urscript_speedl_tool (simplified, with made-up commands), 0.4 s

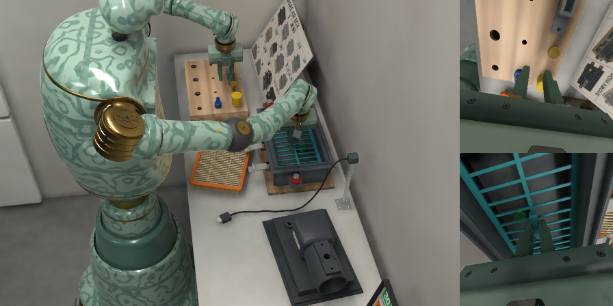R 190 1309 1335, -3 99 15, -99 -1 -12, 11. L -24 1266 1596, 0 100 0, 99 0 12, 24. Base. Camera 1397, -1 72 70, 100 1 0

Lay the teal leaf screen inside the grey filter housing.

right: speedl(in_tool([0.009, 0.000, 0.030, 0.04, 0.01, -0.02]), a=5)
right: rq_move(255)
left: speedl(in_tool([0.000, 0.000, 0.000, 0.00, 0.00, 0.00]), a=5)
left: rq_move(199)
set_base([0.000, 0.000, 0.000])
